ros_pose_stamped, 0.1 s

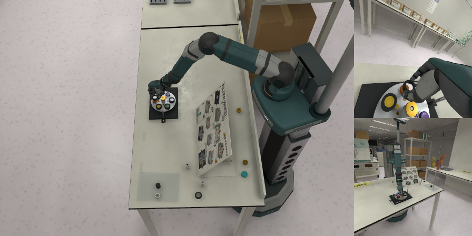R 579 -377 969, 19 13 -97, 57 -82 0, 19, tips 15 20 124, 15 66 126, 7 44 67. Base. Camera 718 758 2565, -12 -51 -85, -95 31 -6
pose: {position: {x: 0.5791, y: -0.3774, z: 0.9690}, orientation: {x: -0.948, y: -0.297, z: -0.111, w: 0.033}}
gripper: {position: 0.0194}
thumb: {thumb_x: 0.0152, thumb_y: 0.0202, thumb_z: 0.1244}
index: {index_x: 0.0149, index_y: 0.0656, index_z: 0.1255}
middle: {middle_x: 0.0068, middle_y: 0.0437, middle_z: 0.0669}
base: {forward: 0.0000, left: 0.0000, turn_left: 0.000}

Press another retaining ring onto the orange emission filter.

pose: {position: {x: 0.5833, y: -0.3763, z: 0.9592}, orientation: {x: -0.947, y: -0.301, z: -0.111, w: 0.033}}
gripper: {position: 0.0047}
thumb: {thumb_x: 0.0161, thumb_y: 0.0251, thumb_z: 0.1236}
index: {index_x: 0.0162, index_y: 0.0606, index_z: 0.1243}
middle: {middle_x: 0.0067, middle_y: 0.0438, middle_z: 0.0666}
